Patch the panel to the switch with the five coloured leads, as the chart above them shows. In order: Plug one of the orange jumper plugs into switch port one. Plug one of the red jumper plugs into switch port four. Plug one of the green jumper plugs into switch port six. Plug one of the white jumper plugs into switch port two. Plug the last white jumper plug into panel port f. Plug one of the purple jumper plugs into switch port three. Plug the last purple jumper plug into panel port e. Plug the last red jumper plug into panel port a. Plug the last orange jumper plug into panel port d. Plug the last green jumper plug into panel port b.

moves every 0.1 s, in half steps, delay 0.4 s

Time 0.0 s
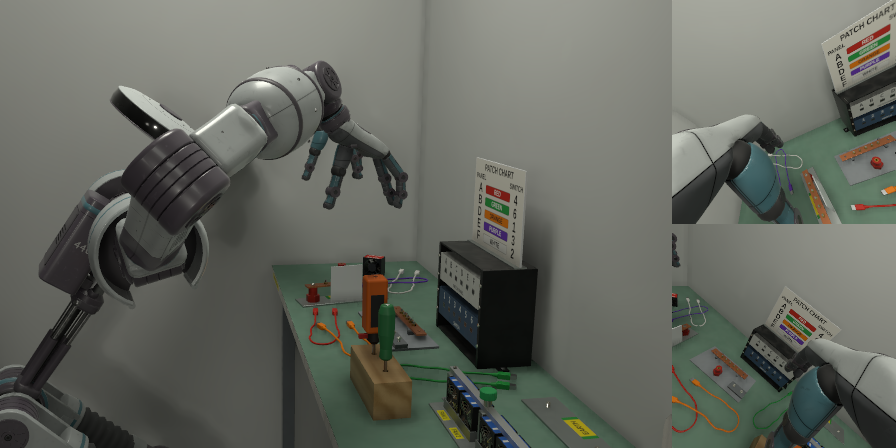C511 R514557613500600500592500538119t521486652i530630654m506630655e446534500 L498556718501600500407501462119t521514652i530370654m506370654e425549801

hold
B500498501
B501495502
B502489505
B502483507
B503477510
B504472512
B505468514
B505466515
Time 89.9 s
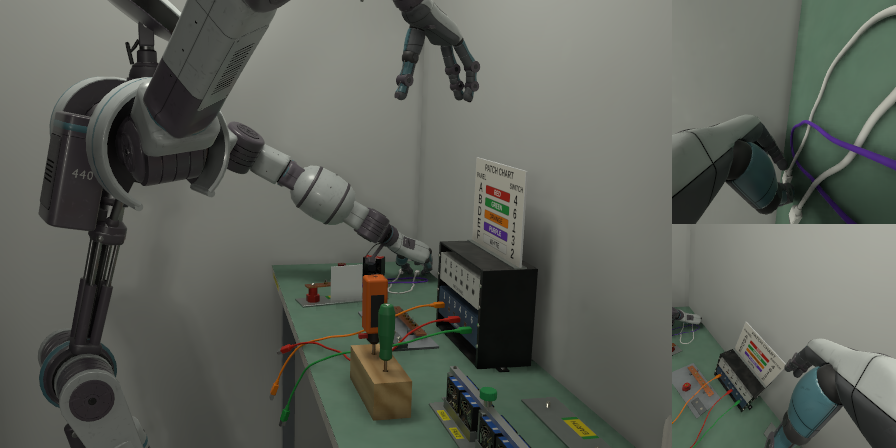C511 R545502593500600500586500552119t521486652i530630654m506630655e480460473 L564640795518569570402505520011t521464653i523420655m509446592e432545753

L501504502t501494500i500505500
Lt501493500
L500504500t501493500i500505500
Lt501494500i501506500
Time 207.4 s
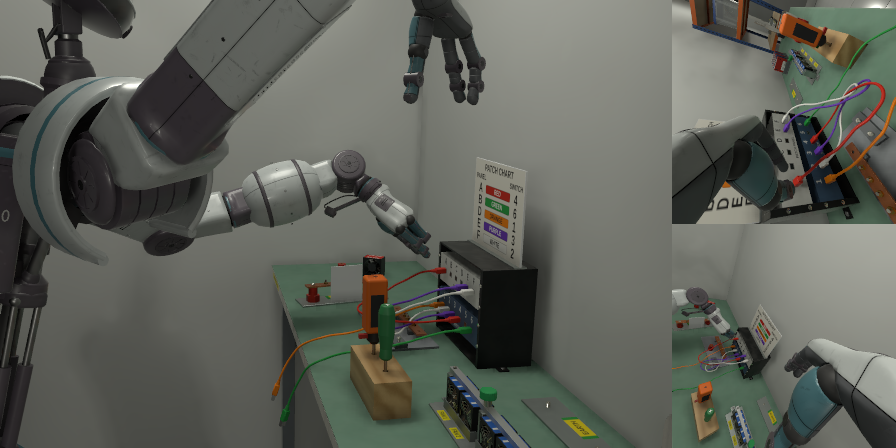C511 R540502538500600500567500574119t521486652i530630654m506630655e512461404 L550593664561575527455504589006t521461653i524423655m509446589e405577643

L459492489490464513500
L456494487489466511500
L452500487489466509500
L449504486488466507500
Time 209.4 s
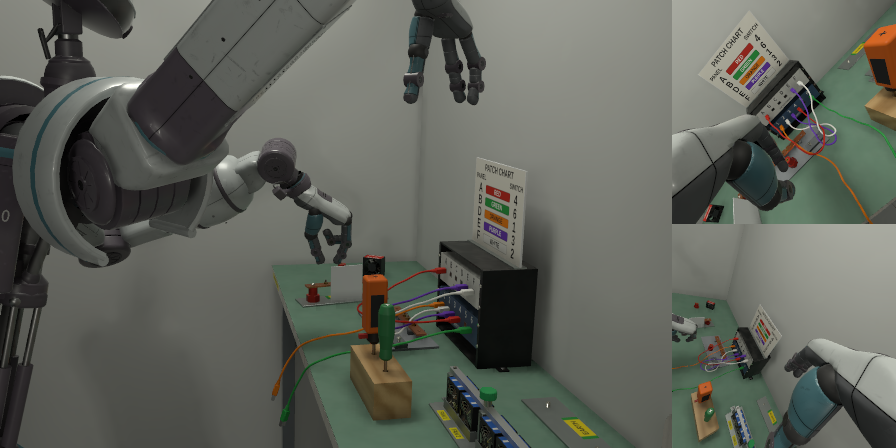C511 R540502538500600500567500574119t521486652i530630654m506630655e512461404 L496595650498598520401501485006t521461653i524423655m509446593e368587648

L457546489486464493500
L457548489488466492500
L456548487488466492500
L456548487488466492500
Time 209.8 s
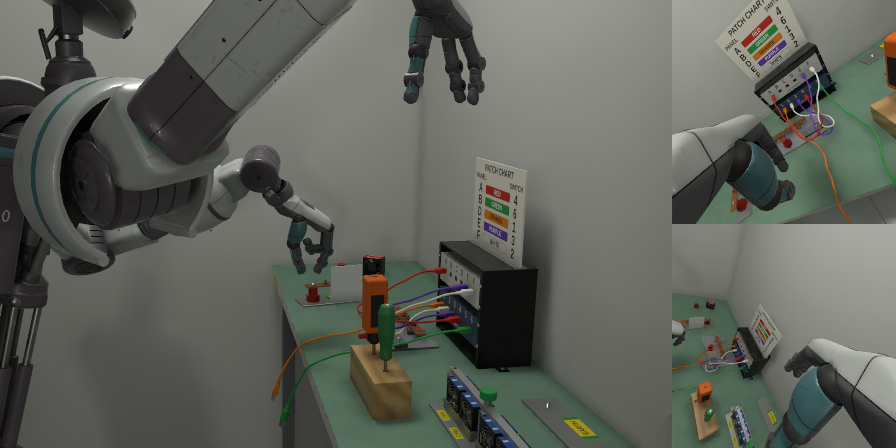C511 R541502538500600500567500574119t521486652i530630654m506630655e512461404 L486601646496600509408500462006t521461653i524423655m509446593e359591645

L456548487488464492500
L456548487488464492500
L456548487488466492500
L456548487488466492500
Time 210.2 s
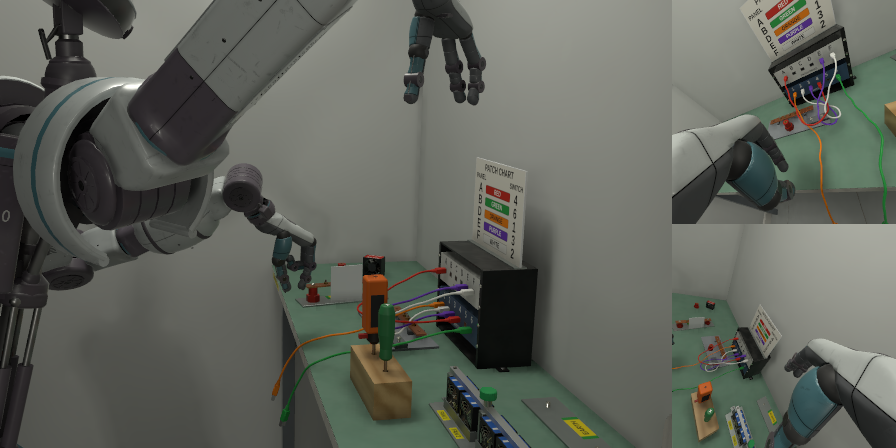C511 R541502538500600500567500574119t521486652i530630654m506630655e512461404 L477610644501600499420500440006t521461653i524423655m509446593e349599639

L456550487488466492500e452524461
L456548487488464492500e452524461
L459550489490464491500
L465554488490464491500
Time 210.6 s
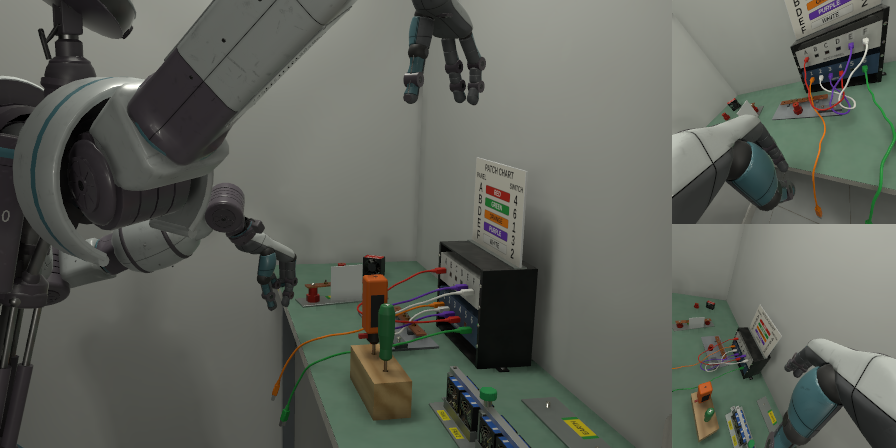C511 R541502538500600500567500574119t521486652i530630654m506630655e512461404 L469620641509599492437499422006t521461653i524423655m509446593e338606632

L475556491492466490500
L483560494496466489500
L490564496497464488500
L496566495497464486500e491540439
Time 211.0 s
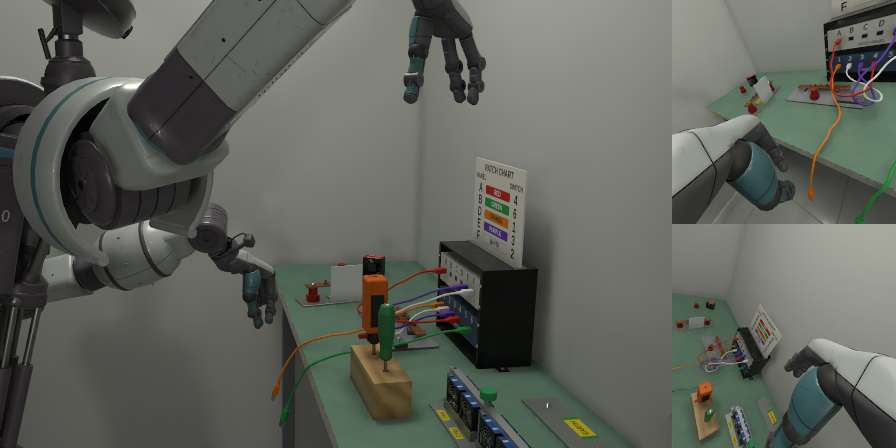C511 R540502538500600500567500574119t521486652i530630654m506630655e512461404 L460630638518597486458495409006t521461653i524423655m509446593e328611623

L499564496497466486500
L499564498497468488500
L503564497498472490500
L508560499501478491500
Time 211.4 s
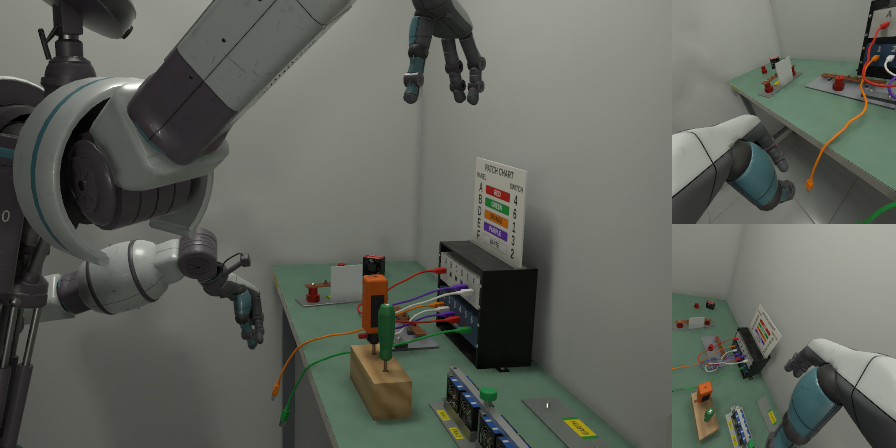C511 R540502538500600500567500574119t521486652i530630654m506630655e512461404 L456641637530595488481493402006t521461653i524423655m509446593e323619612

L514552498501484493500e513524462
L516546498500490496500e514518475
L515536500501494497500e515514483
L511528500500496500500e512510487
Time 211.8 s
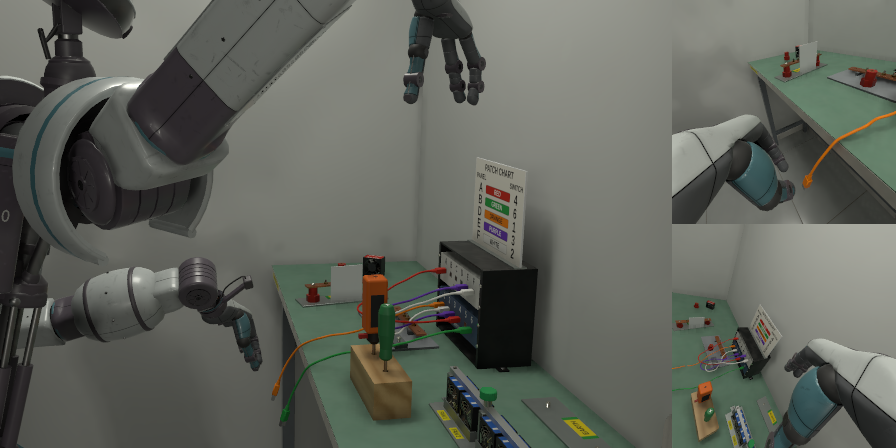C511 R540502538500600500567500574119t521486652i530630654m506630655e512461404 L457654637540591493503491400006t521461653i524423655m509446593e323626599

L506518500e508506493
hold
hold
hold
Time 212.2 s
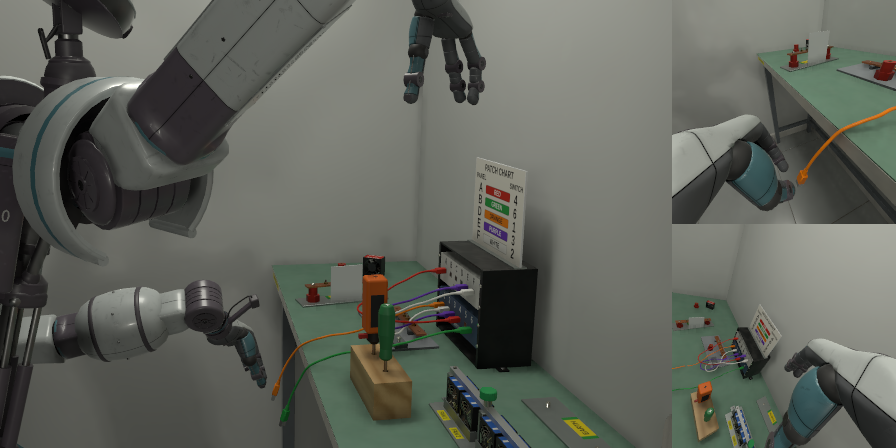C511 R541502538500600500567500574119t521486652i530630654m506630655e512461404 L460664637544590497510491401006t521461653i524423655m509446593e325631593

hold
hold
L510504503499502498500t500503500i500497500
L519506505499504498500
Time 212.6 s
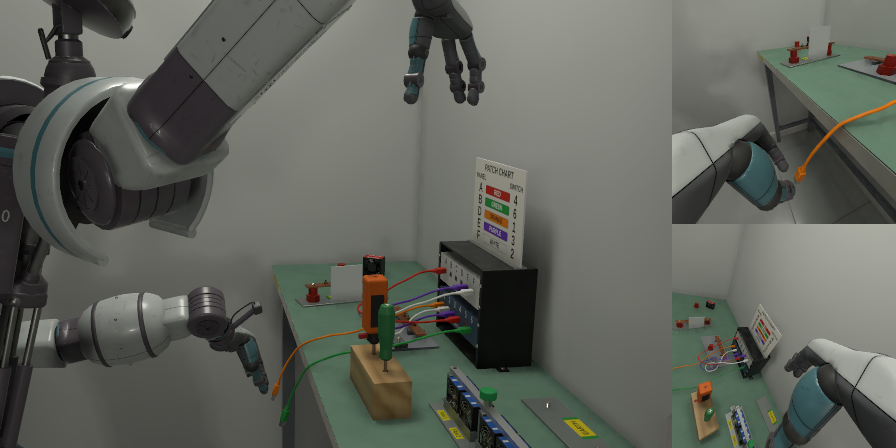C511 R541502538500600500567500574119t521486652i530630654m506630655e512461404 L461666637544590497511491401006t521461653i524423655m509446593e326631592

L524508506i499497500
L520508503500502500500
L517508500
L513508499
L511506500
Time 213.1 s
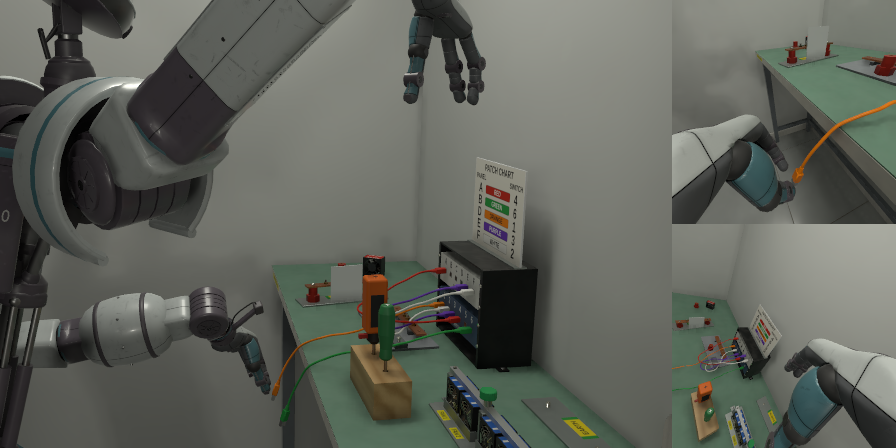C511 R540502538500600500567500574119t521486652i530630654m506630655e511460404 L462667637544590496510491401009t521463653i524421655m509446593e328632593

L506504500
L504502500
hold
hold
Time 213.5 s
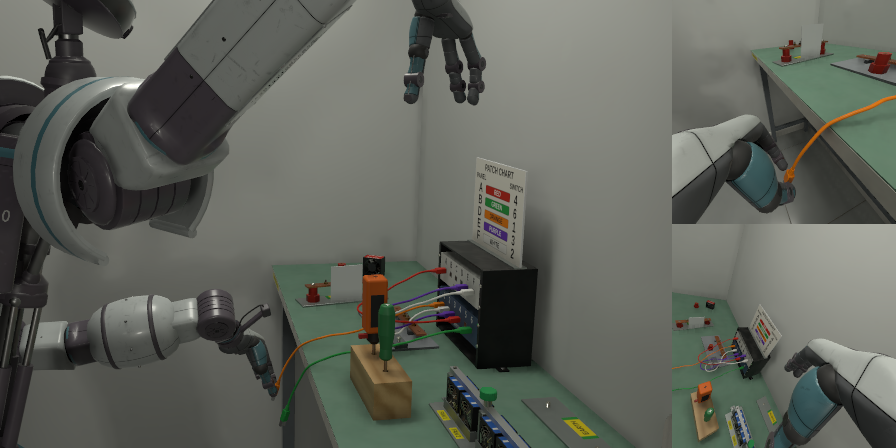C511 R541502538500600500567500574119t521486652i530630654m506630655e511460404 L466668638544590496509491401011t521464653i523420655m509446593e331633593

hold
L499500498t500496500i500503500
Lt500494500i501505500
L499500498
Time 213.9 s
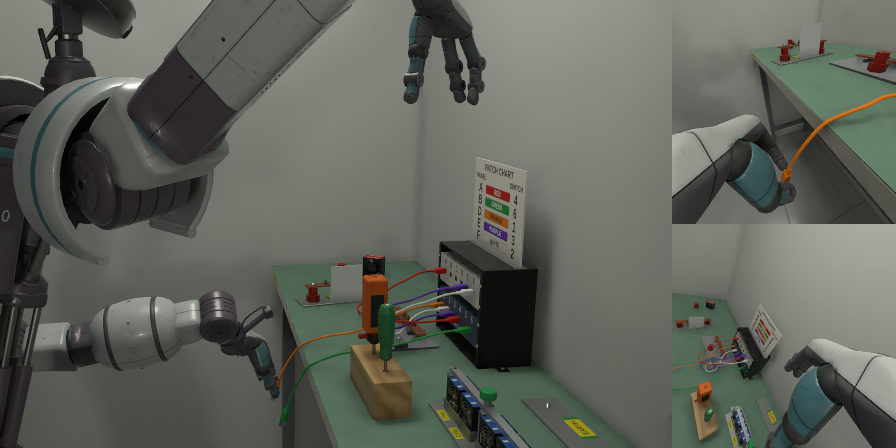C511 R541502538500600500567500574119t521486652i530630654m506630655e511460404 L467669638544590496509491401011t521464653i523420655m509446593e332633593

Lt500495500i501505500
Lt500495500i500505500
Li500505500
Lt500497499i500503499
Lt501491497i502509497m500500497
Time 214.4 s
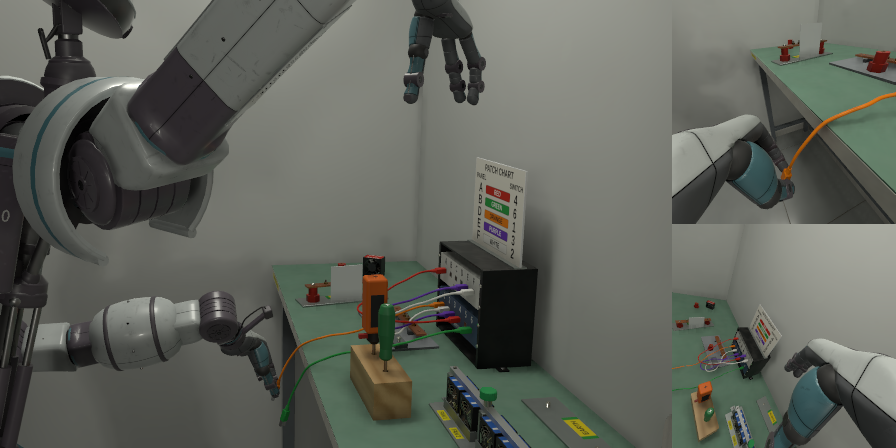C511 R541502538500600500567500574119t521486652i530630654m506630655e511460404 L467669637544590496509491401003t521459653i524424655m509446593e332633592

L500496500t502486495i503514495m500501496
L500492500t501485495i502514495
L497486499t501485495i502516495m500500496
L496478500m500500496e494494511
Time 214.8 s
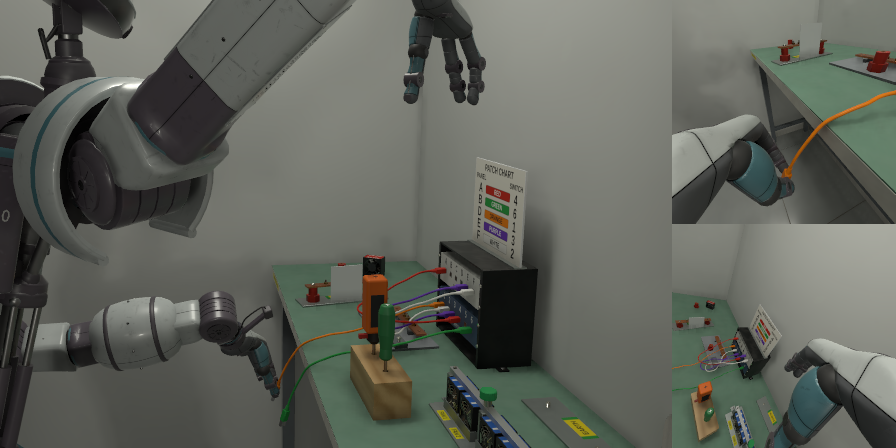C511 R541502538500600500567500574119t521486652i530630654m506630655e511460404 L467669637544590496509491401001t521457654i524426655m509446593e332633592

L496468500m500500496
L496462500t503485495m500500496
L495464498
L496470500m500500496
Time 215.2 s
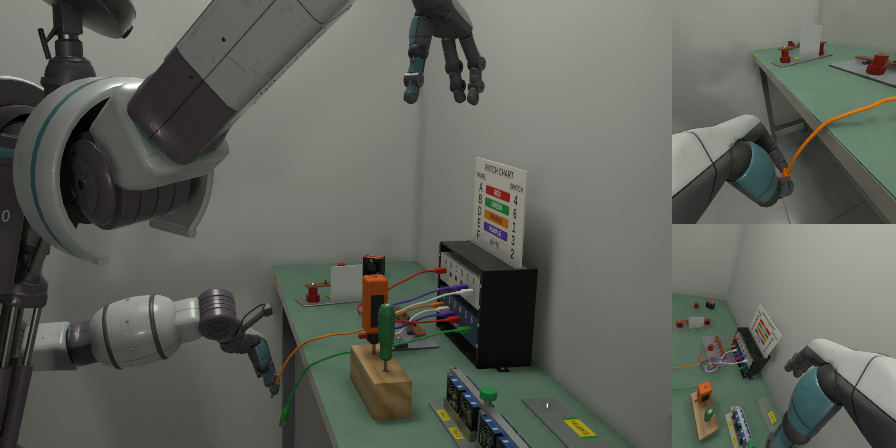C511 R541502538500600500567500574119t521486652i530630654m506630655e512460404 L467667637544590496509491401000t521456653i524427655m509446588e332633593

L498482501
Lm500499497
hold
hold
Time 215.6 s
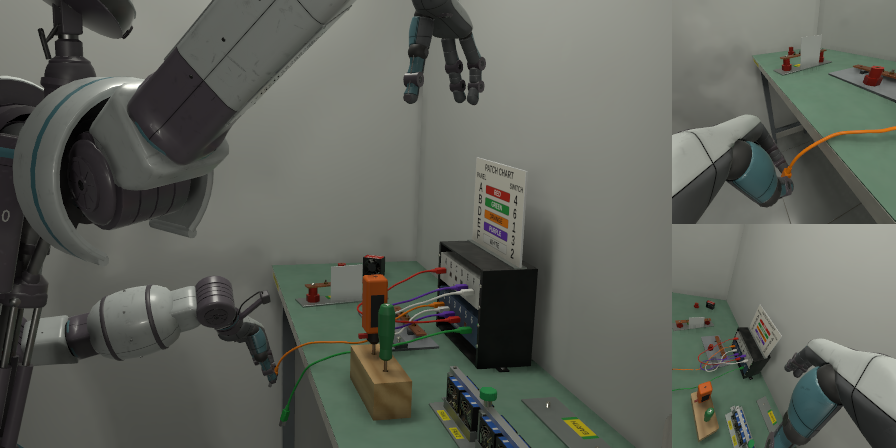C511 R540502538500600500567500574119t521486652i530630654m506630655e511461404 L466660637544590496509491401000t521456653i524427655m509446583e331632595

L500490500501506502500m500499498
L500478500501512504500
L503462503503520507500e496474545
L503450503502528510500e500468558
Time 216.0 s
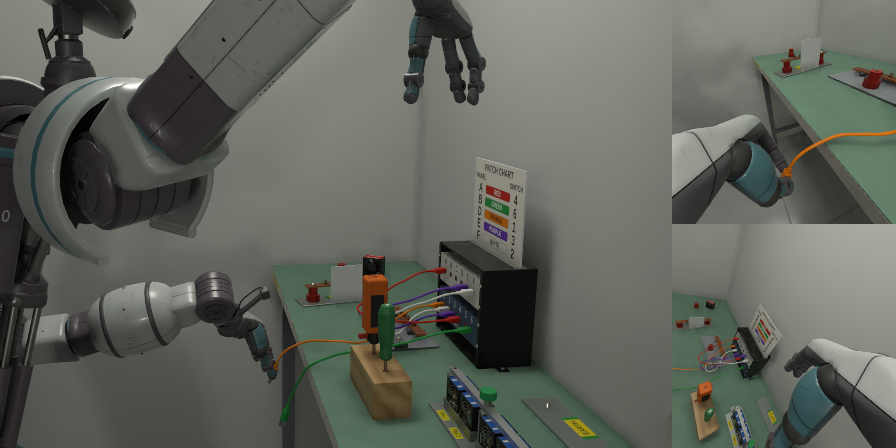C511 R541502538500600500567500574119t521486652i530630654m506630655e512461404 L466658637544590496509491401000t521456653i524427655m509445580e332632595

L504436505503534512500e503460566
L505436502503536514500e507460566
L510430503505536513500e512456566
L510436503503536514500
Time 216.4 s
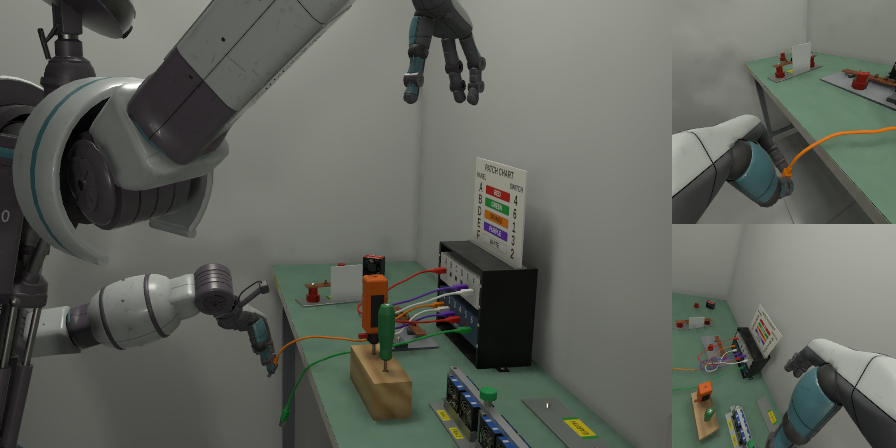C511 R540502538500600500567500574119t521486652i530630654m506630655e512460404 L466653637540591493500493400000t521456653i524427655m509444578e331629599

L513440501505536513500
L520446501507536512500
L526454500509538511500
L530458501508538510500
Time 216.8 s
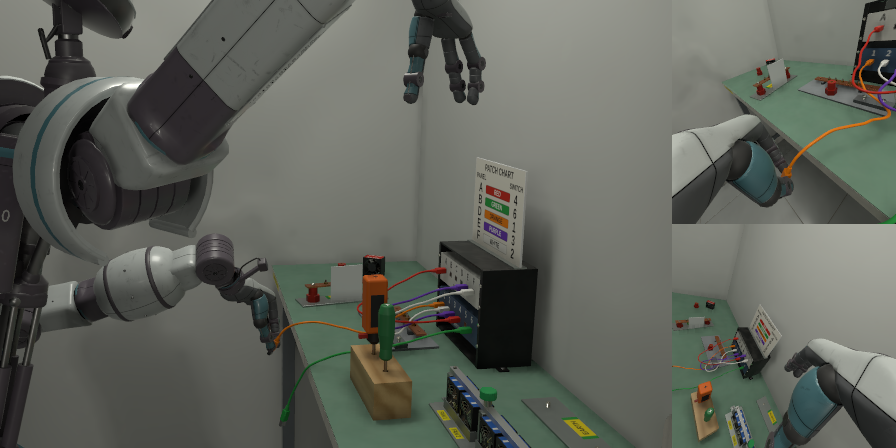C511 R540502538500600499567501574119t521486652i530630654m506630655e511460404 L467640637529595488476495403000t521456653i524427655m509444578e332621612

L532462500508536510500
L533464497510536509500
L534464499510536509500
L534464499510536509500
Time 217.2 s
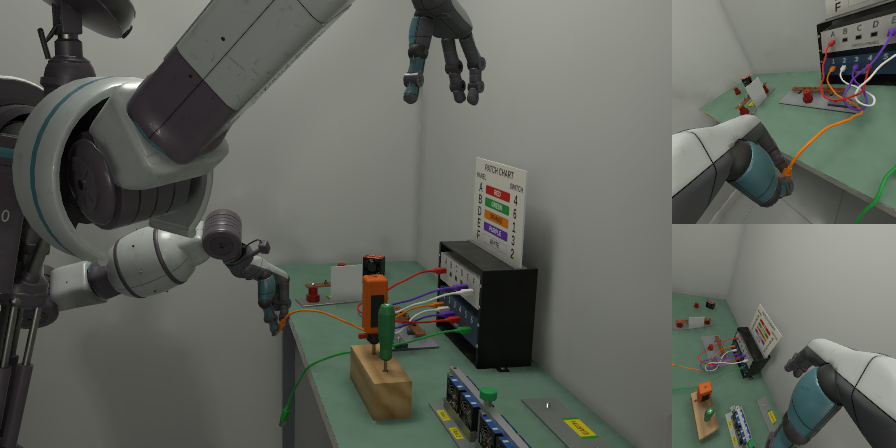C511 R540502538500600499567500574119t521486652i530630654m506630655e511460404 L470630637517598487452497412000t521456653i524427655m509444578e338614623

L534462499512536508500e539466538
L533464497512536508500e538464534
L532464498511536506500
L533462497512536504500
